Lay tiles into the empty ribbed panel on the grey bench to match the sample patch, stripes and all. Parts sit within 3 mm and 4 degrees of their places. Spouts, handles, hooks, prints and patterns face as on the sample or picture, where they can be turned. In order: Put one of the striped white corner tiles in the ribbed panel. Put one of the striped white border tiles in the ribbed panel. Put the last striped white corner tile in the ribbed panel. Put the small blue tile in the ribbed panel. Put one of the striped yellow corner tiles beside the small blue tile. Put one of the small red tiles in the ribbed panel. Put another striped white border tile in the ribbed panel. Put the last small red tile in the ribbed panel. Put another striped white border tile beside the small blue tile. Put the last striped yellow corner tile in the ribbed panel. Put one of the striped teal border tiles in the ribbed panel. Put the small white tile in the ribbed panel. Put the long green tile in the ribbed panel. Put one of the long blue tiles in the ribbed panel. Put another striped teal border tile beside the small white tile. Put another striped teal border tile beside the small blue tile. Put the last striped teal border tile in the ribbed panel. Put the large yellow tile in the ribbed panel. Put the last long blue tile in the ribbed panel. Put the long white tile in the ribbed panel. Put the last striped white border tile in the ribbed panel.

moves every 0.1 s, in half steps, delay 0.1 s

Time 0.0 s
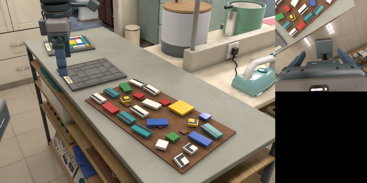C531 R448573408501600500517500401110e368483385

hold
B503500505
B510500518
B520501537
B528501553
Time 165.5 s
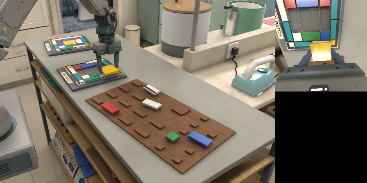C531 R460625514500600500583500555068e428512452

R431514557502504501500
R446514544502504501500
R461516533
R477514520
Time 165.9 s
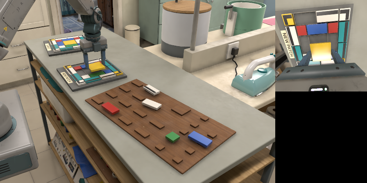C531 R443629527500600501585500552068e421517462

R487512510
R495504503500502500500
hold
hold
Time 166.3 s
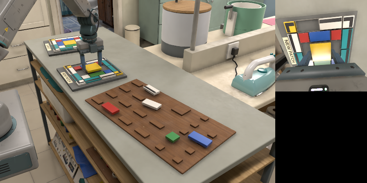C531 R441631530500600500586500551068e420518463

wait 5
R500500500
hold
hold
hold
R500504500
R500510500498498499500
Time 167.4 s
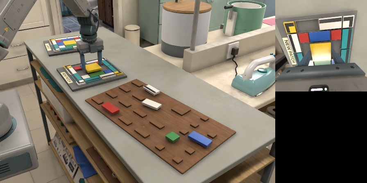C531 R441631530500600500586500551068e420518463

R500512500
R500512500501500498500
R501510498
R501508498500500500500
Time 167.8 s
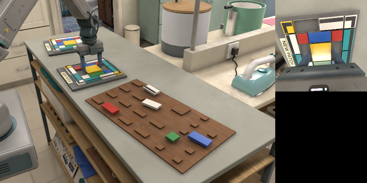C531 R441633530501600501585499552068e420519464

hold
hold
hold
R501500498
R501494498
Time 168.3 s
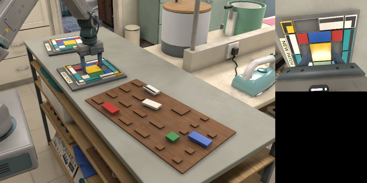C531 R441634530500600501585499552068e420520464

hold
R498494499
hold
hold
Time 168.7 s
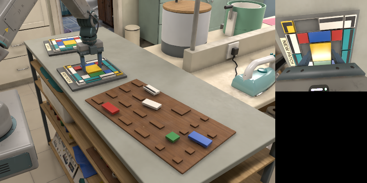C531 R441633530501600500585499552068e420519464

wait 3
R500500500498500499500
R500500500495500496500
R500504500
R500506500
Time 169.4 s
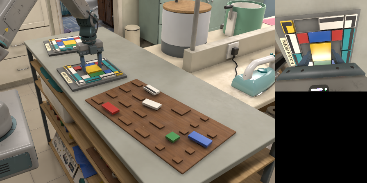C531 R441633530503600498585499552068e419520465

R501504498
R500504500
hold
hold
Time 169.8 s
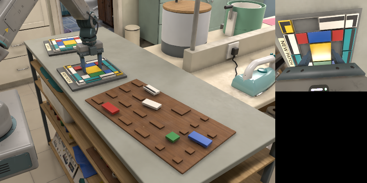C531 R441634530503600498585499552068e419520465

hold
R500500500500500500511
hold
hold
hold
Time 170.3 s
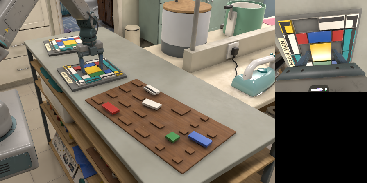C531 R441634530502600498585499552079e419520465

R500492500
R500480500
R508472491500500500464
R519470477
R535474456500498500500
